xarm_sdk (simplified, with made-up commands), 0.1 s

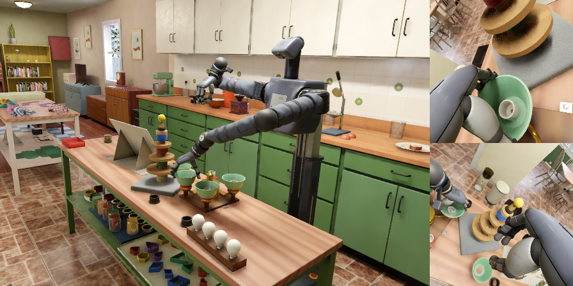R 429 -210 442, 0 0 -100, 98 21 0, 25, tips 15 27 125, 24 66 125, 6 67 125, -10 41 66, -22 39 59. L 605 -30 112, -1 -2 -100, -78 62 -1, 96, tips 16 18 120, 20 -109 123, 4 -96 125, -12 -95 122, -28 -107 100. Base. Camera 1111 1329 663, -42 -87 -26, -90 43 3
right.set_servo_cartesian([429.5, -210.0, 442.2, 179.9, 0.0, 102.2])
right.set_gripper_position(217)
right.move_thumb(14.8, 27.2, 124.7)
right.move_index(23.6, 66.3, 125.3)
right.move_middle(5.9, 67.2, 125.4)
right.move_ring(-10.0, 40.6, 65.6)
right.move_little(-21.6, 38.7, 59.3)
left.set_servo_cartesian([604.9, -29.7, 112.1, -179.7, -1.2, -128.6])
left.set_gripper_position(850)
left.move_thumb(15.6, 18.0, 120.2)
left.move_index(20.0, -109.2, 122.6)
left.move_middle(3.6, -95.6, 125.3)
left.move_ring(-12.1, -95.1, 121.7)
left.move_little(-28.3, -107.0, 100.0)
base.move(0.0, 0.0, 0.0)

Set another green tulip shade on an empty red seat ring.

right.set_servo_cartesian([429.4, -210.0, 442.2, 179.9, 0.0, 102.2])
right.set_gripper_position(216)
right.move_thumb(14.9, 27.5, 124.8)
right.move_index(23.5, 66.4, 125.3)
right.move_ring(-10.0, 40.5, 65.3)
right.move_little(-21.3, 38.7, 59.4)
left.set_servo_cartesian([604.1, -29.3, 107.0, -179.7, -1.2, -128.6])
left.set_gripper_position(798)
left.move_thumb(14.7, 14.4, 121.3)
left.move_index(19.2, -103.6, 124.6)
left.move_middle(4.0, -91.7, 125.3)
left.move_ring(-12.0, -95.3, 121.8)
left.move_little(-28.2, -107.1, 100.0)
